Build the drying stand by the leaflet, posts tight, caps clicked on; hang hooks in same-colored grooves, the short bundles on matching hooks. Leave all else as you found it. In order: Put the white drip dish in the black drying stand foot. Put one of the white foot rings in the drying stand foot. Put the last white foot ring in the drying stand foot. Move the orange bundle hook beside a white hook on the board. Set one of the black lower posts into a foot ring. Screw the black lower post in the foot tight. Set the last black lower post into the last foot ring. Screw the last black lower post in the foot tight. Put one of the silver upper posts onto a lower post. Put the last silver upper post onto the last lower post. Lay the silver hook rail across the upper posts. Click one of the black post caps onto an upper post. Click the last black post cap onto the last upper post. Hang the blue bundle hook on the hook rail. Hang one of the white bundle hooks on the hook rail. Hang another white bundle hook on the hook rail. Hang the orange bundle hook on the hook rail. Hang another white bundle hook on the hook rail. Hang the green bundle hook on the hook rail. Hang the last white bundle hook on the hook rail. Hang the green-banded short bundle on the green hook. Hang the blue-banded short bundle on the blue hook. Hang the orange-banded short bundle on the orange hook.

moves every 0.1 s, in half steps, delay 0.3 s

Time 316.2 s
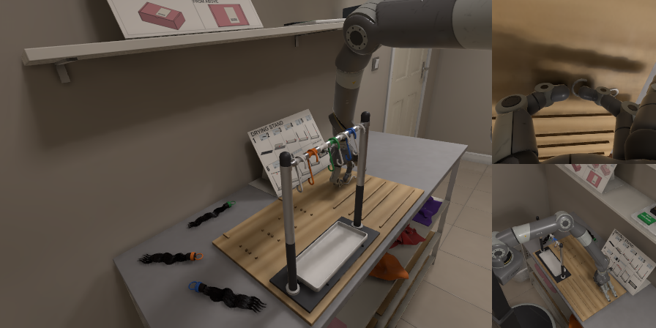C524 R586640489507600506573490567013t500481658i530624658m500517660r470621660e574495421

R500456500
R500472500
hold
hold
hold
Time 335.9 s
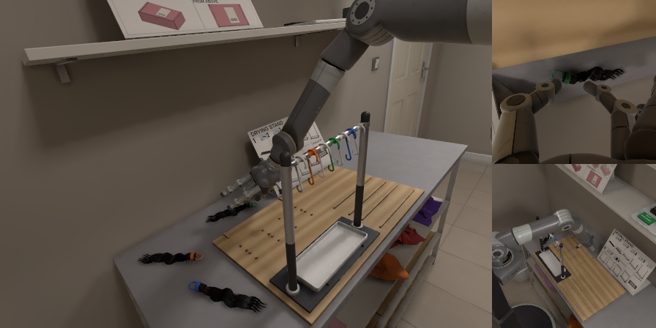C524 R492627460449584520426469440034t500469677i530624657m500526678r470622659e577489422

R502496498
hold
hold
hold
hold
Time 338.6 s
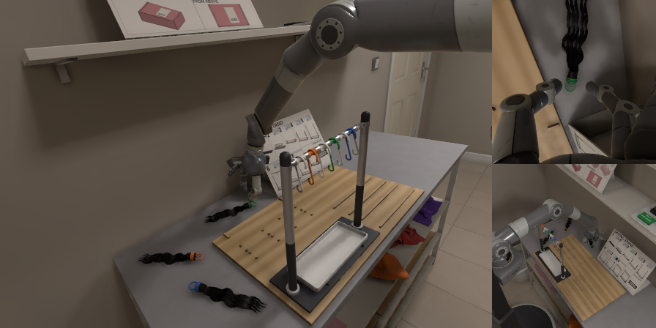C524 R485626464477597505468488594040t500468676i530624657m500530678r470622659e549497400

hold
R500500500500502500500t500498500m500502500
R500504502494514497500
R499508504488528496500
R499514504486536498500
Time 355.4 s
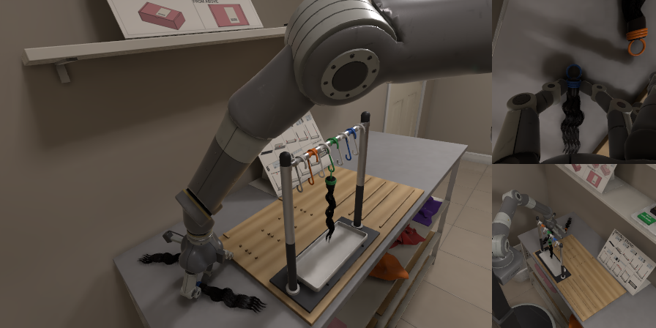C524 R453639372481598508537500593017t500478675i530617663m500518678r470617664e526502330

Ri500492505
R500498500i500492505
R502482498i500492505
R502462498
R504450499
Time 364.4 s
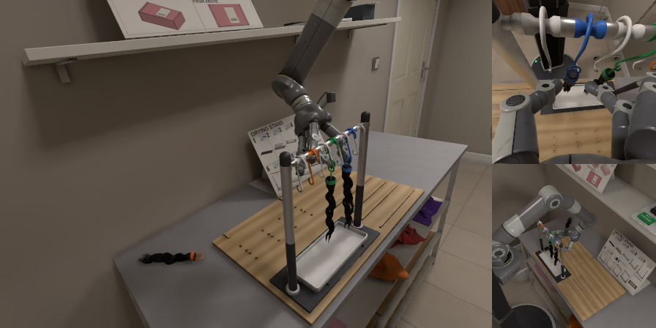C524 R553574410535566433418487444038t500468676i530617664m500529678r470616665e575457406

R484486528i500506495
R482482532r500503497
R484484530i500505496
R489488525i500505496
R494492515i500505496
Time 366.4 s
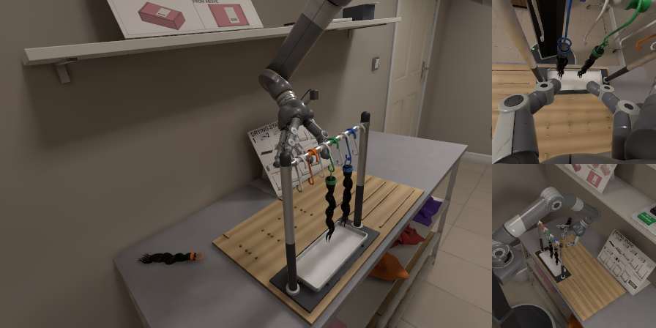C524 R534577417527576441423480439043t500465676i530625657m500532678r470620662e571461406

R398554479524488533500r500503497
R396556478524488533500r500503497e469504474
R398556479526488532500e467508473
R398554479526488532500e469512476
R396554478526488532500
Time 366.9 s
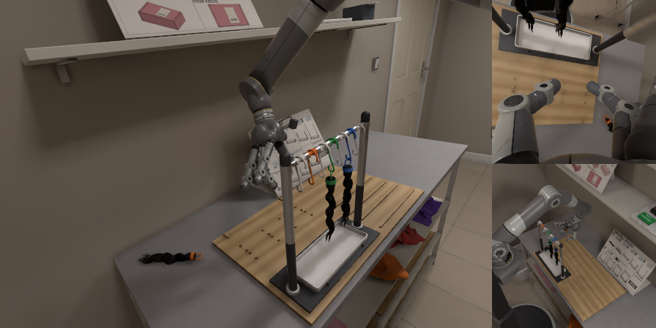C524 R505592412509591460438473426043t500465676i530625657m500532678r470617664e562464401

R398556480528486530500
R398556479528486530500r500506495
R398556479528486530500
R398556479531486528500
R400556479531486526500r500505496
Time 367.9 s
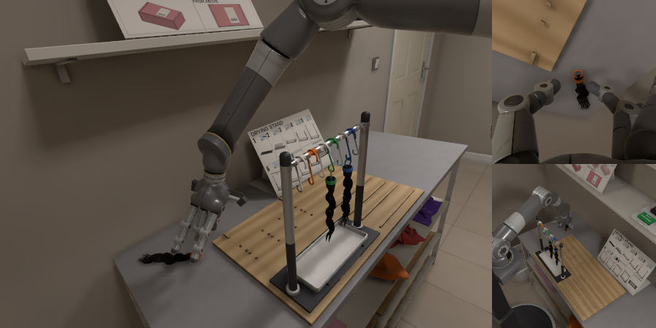C524 R452622401469595502468492406043t500465676i530625657m500532678r470621660e538486380

R488508498
hold
hold
R500498502502500500500
Rt500502500m500499500
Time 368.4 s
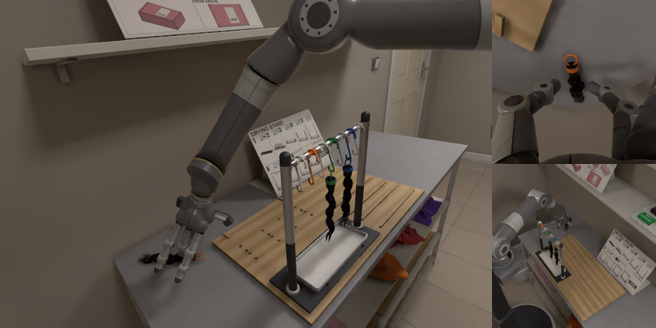C524 R442627399461592510473499404043t500465676i530625657m500532678r470624657e534492374

R500504502500490500500
R501510504500474500500
R499520510502474500500
R495530507500482502500
R492538501500490502500
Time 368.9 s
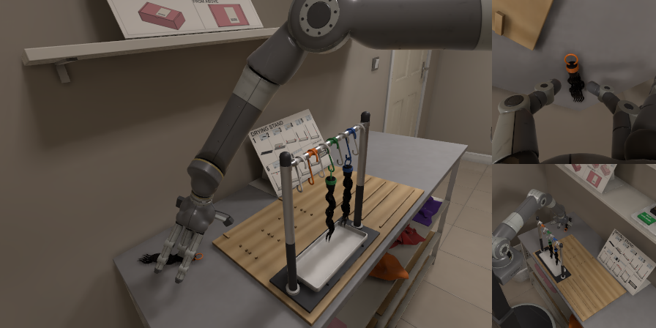C524 R442628400461592509479500402041t500467676i530625657m500531678r470624657e535493378

R492542501
R494534501
R496522501
R496510499
hold
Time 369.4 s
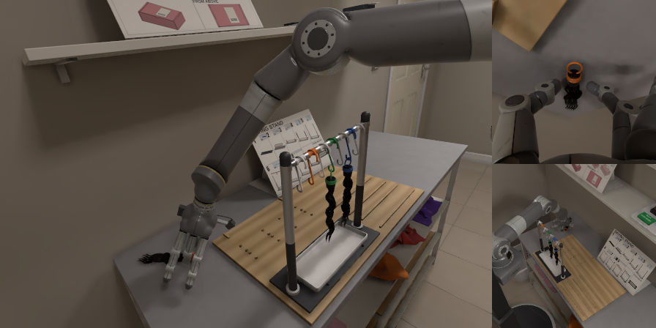C524 R440637401460591504491501400041t500467676i530625657m500531678r470624657e536505381

hold
Rt500502500m500498500
Rt500511500m500489500
Rt500513500m500487500
Rt500513500m500487500
Rt500502499m500497499
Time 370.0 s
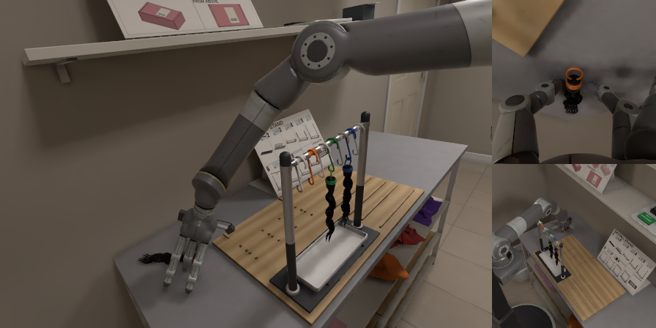C524 R440639401459591505491501400036t500469676i530625657m500528678r470624657e536506381

Rt500504498i500497502m500493497r500498502
Rt500506497i500493506m500489495r500493506
Rt500508497i500493506m500488495r500493506
Rt500507498i500492506m500490497r500492506
Rt500504499i500492506m500494499r500492506
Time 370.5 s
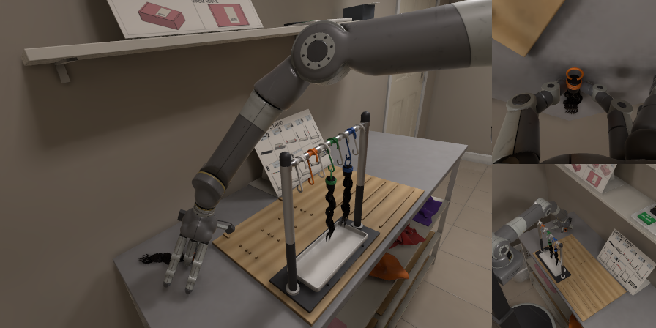C524 R440639401459591505491501400017t500478675i530621660m500518677r470621660e536506381

Rt500503499i500492506m500497499r500492506
Ri500492505m500496499r500492505
Rr500493504
Ri500497502m500494498
R504486503t500504499i500495503m500493497r500497502
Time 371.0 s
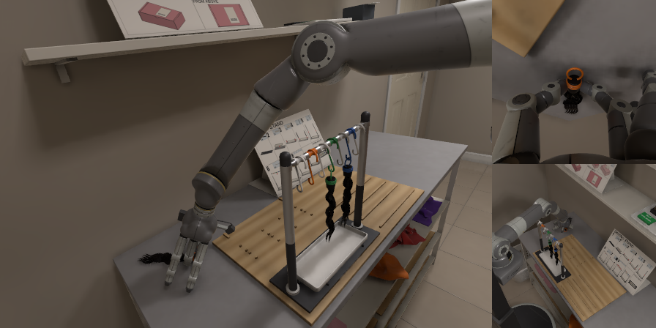C524 R440639401459591505491501400018t500478675i530611668m500519678r470610668e536506381

R508466501t500505499i500493504m500492497r500495503
R510450499t500503499m500494498r500494503
R512448498i500498501m500496499r500498501
R510448499i500502499m500495499r500502499
R510450499r500504498
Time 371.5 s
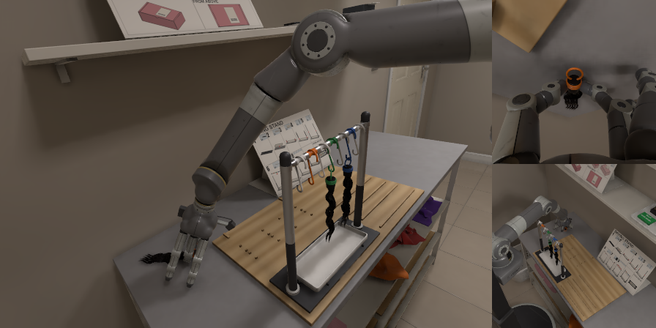C524 R442631401459591505491501400018t500478676i530603672m500519678r470601673e537499382

R510448499t500504499m500493498
R510448499t500503499m500495498
R512450498498500498500m500494498
R516452498496502497500m500495498
R518454498494502497500i500501499
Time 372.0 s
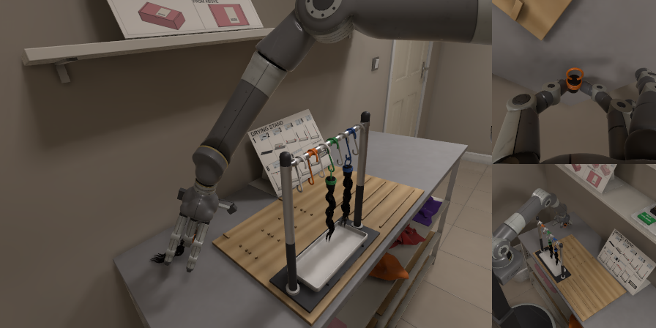C524 R445617400459591505491501400018t500478676i530605671m500519678r470605671e540484382

R522458499492504497500r500501499
R534458498487508494500t500504499m500494498
R547452498481512489500i500498501r500498501e533456523
R569446499472518484500e546450532
R591442496460526479500i500497502m500492497r500497502
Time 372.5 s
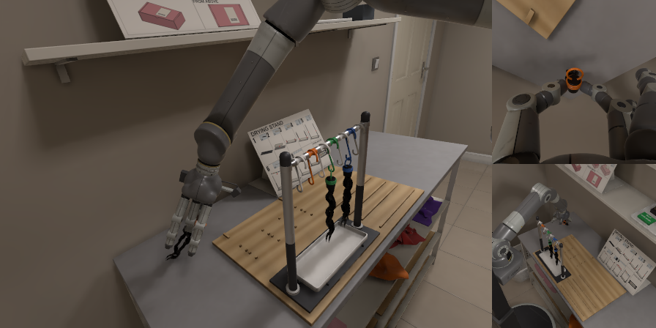C524 R452604400463593499485493401018t500478676i530605671m500519678r470605670e546472386

R605440498455530472500t500505499i500495503m500491497r500495503
R609440498454532468500t500506498i500494503m500490496r500494503
R607442496456532466500t500507498i500494503m500489496r500494503
R610442494456530464500i500495502r500495502
R610442494457530460500t500508497m500489496
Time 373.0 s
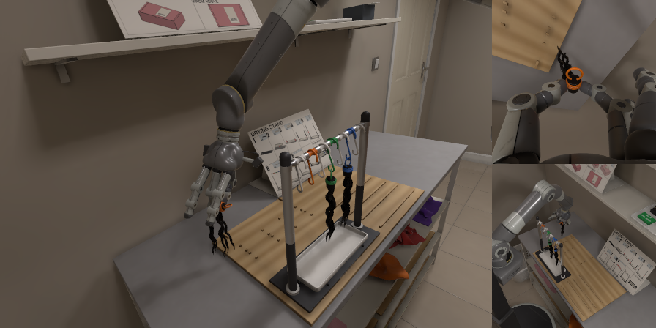C524 R476590399478595476459468414017t500478676i530600674m500518678r470600674e561458396

R609444496459530456500i500498501r500498501
R598450495465526459500
R584460491472520466500
R564474486479512475500
R543490479488506484500
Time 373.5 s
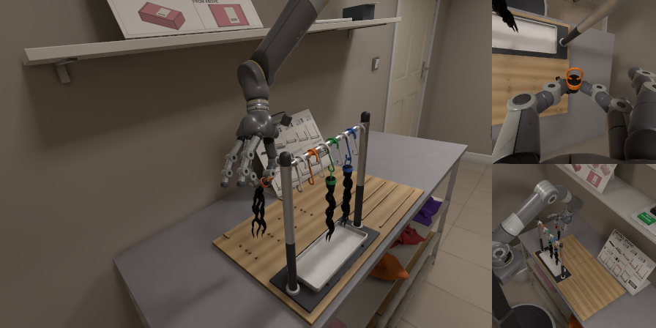C524 R506574396498584446426463444016t500479675i530595676m500518678r470595676e574451401

R528502473493502491500
R520506472497500496500t500505498i500499500m500491497r500499500
R513506479t500503499i500502499m500495498r500502499
Ri500506497m500495499r500506497
Ri500509496r500509496
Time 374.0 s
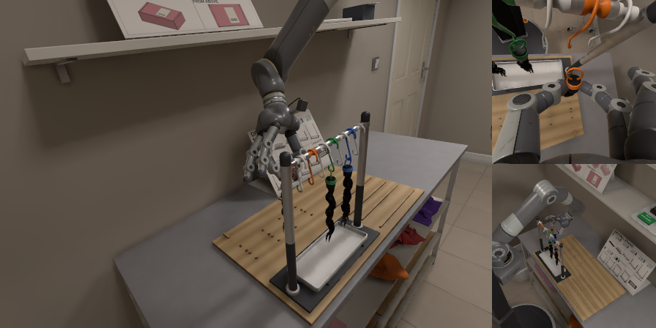C524 R518571390505578438418468453017t500479675i530594676m500518678r470594676e577448401

Ri500508496r500509496
Ri500506497m500494498r500506497
hold
Ri500503498r500502499
hold
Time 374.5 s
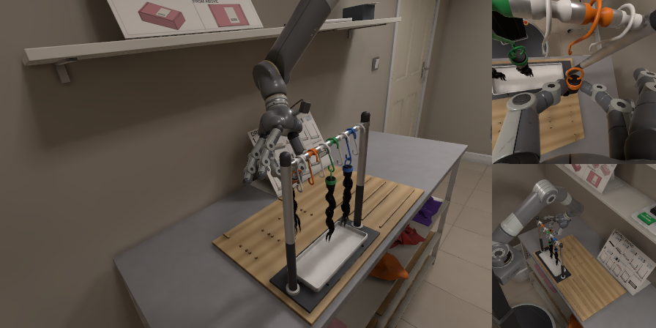C524 R518572389505578438418468453018t500478675i530604672m500519678r470605672e577448401

hold
hold
hold
hold
hold
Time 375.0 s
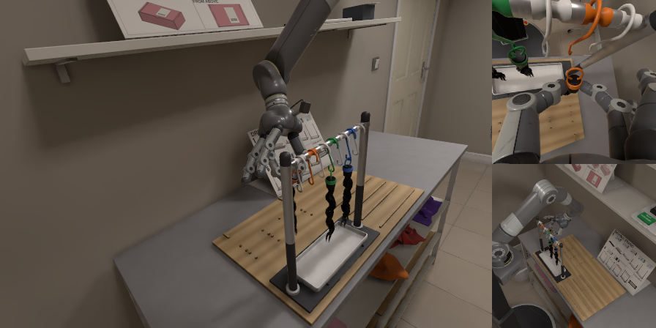C524 R518572389505578438418468453018t500478675i530607670m500519678r470607670e577448401

hold
hold
hold
hold
hold
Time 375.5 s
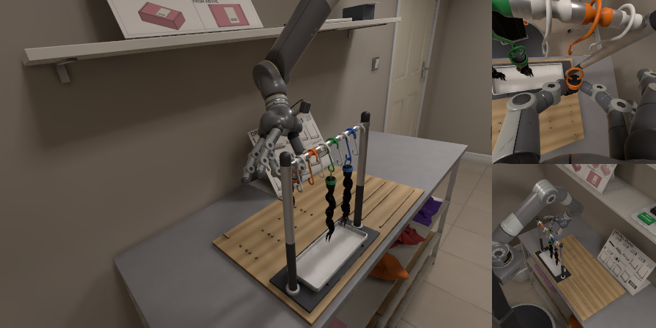C524 R518572389505578438418468453018t500478675i530607670m500519678r470607670e577448401

hold
hold
hold
hold
hold
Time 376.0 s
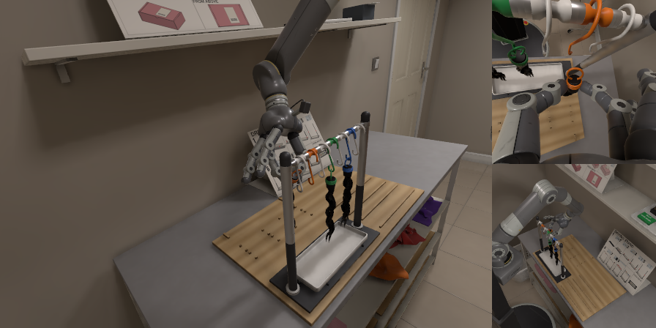C524 R518572389505578438418468453018t500478675i530607670m500519678r470607670e577448401

hold
hold
hold
hold
R502500498500500498500
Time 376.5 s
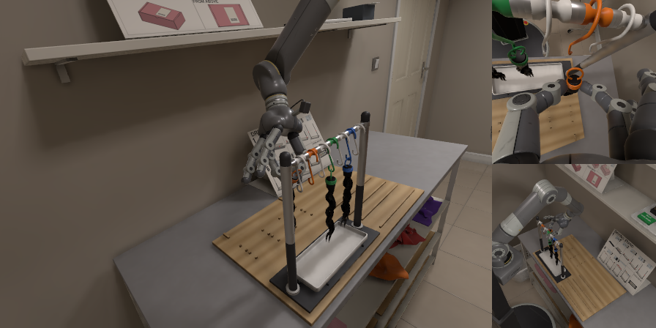C524 R518572389505578438418468453018t500478675i530607670m500519678r470607670e577448401

R511504493495502493500
R520506488487504490500
R518506486489502492500
R514504484
R513502479
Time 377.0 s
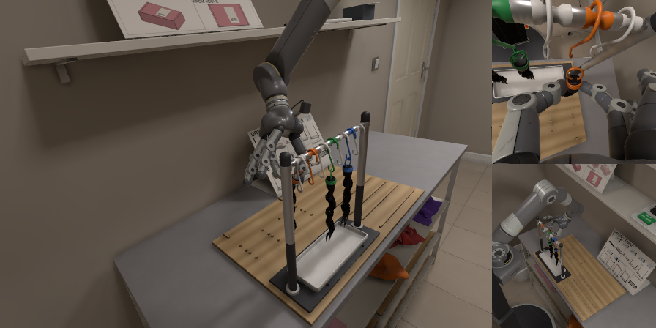C524 R520572388508575434416469455018t500478675i530607670m500519678r470607670e576450402

R511500479
R511502481
R510504485
R505506491
R501510496
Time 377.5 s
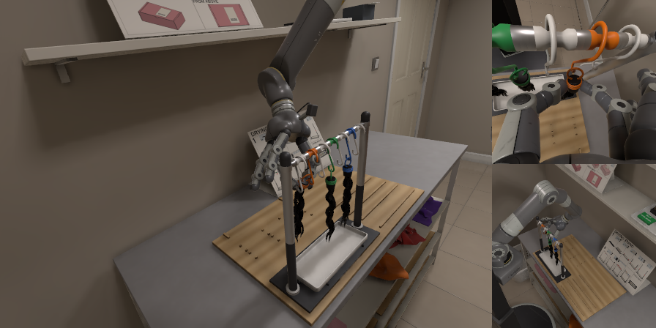C524 R524573383509574433415470456018t500478675i530607670m500519678r470607670e577448401

R500514500
R500514500
hold
R500502500
hold
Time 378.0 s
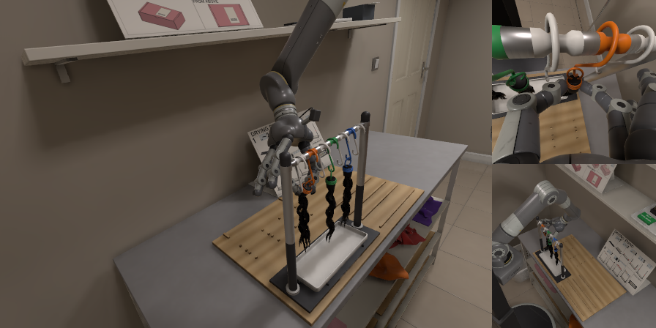C524 R525577381509573433415470456018t500478675i530607670m500519678r470607670e576450402

hold
hold
Rt500501500m500497499
Rt500501500m500499500
Rt500498500m500502500
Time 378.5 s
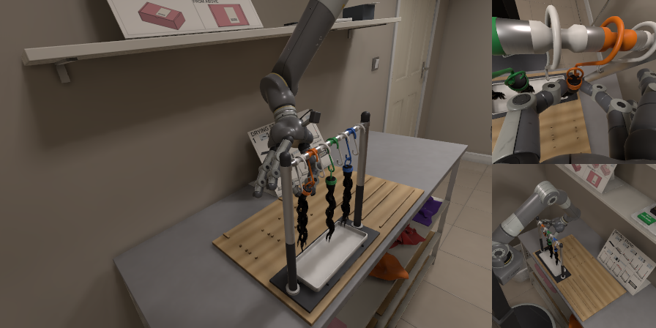C524 R525577382509573433416470456018t500478675i530607670m500519678r470607670e576450402

Rt500497500m500503500
Rt500496500m500504500
Rt500492500i500505497m500508500r500505497
Ri500511493m500508500r500511492
Ri500512492r500514490
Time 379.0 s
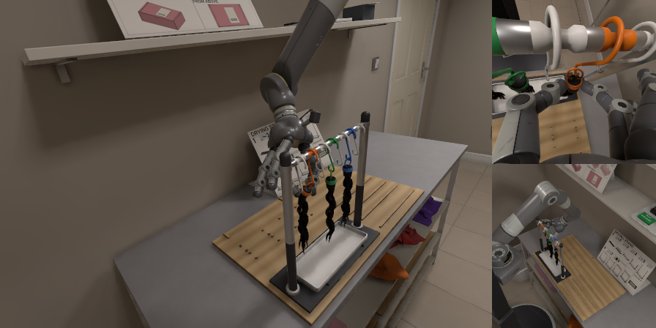C524 R525577382509573433416470456025t500475676i530607670m500523679r470607670e576450402

Ri500511491r500512491
Ri500508494r500508494
R497502506
R489504519i500503497r500502498
R484506532i500501499
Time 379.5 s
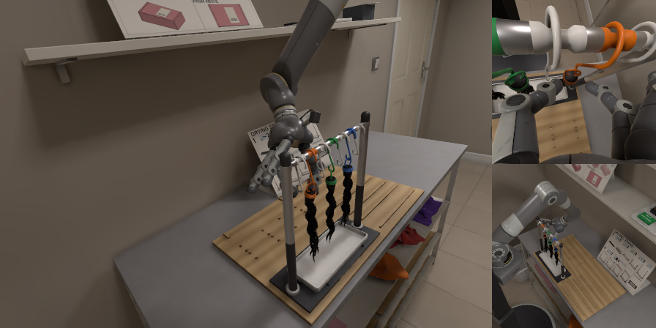C524 R525577382509573433416470456038t500469676i530621660m500530679r470623659e576450402

R479508540r500503497
R476510545
R473510549
R471510551
R471510551
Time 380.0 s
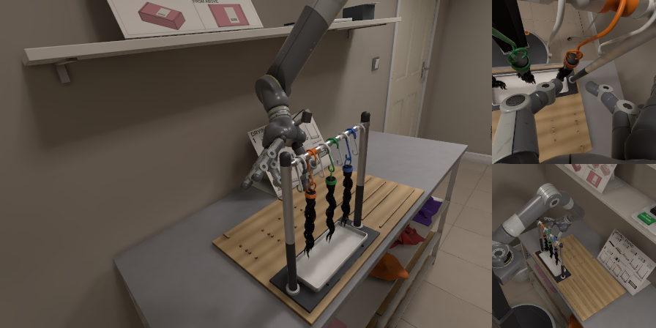C524 R520578390509573433416470456038t500469676i530625657m500530679r470622659e574456405

R473510549500502500500
R474510547
R476510541
R481508534
R489506523
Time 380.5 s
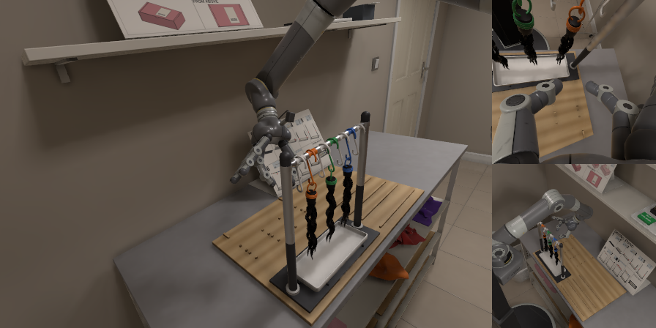C524 R511581406509573432415470457038t500469676i530625657m500530679r470622659e570468409

hold
R500500502
hold
hold
hold
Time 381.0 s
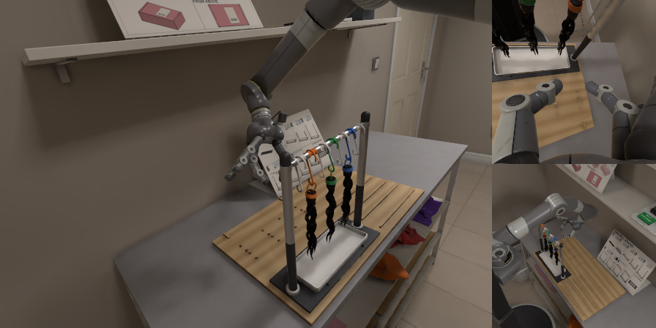C524 R509582410508573432415470457038t500469676i530625657m500530679r470622659e568473411

hold
hold
hold
hold
hold
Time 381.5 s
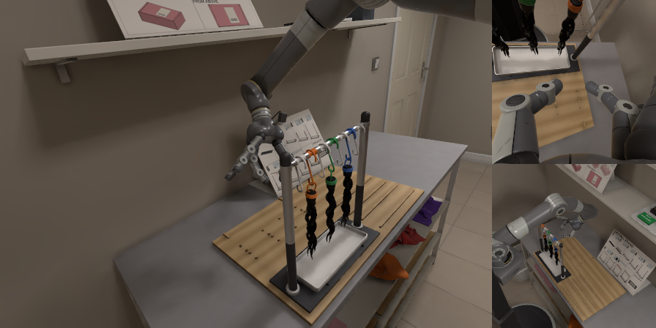C524 R509582410508573433415470457038t500469676i530625657m500530679r470622659e568473411

hold
hold
